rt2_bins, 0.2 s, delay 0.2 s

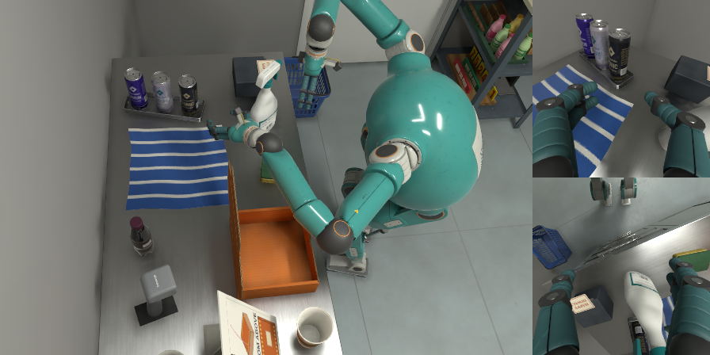R 370 36 176, 0 0 -100, 0 100 0, 126, tips 0 -75 146, 12 74 147, -12 74 147. L 599 194 130, 71 -56 -44, -61 -79 2, 65, tips 0 42 146, 12 -41 147, -12 -41 147. Base. Camera 343 1092 1307, 6 -53 -85, -97 -22 7

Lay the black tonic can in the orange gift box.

0 128 128 128 128 128 128 0 128 128 128 128 128 128 128 128 128 153 114 118 124 120 126 121 128 128 128 128 128 128 128 128 128 128 128 128
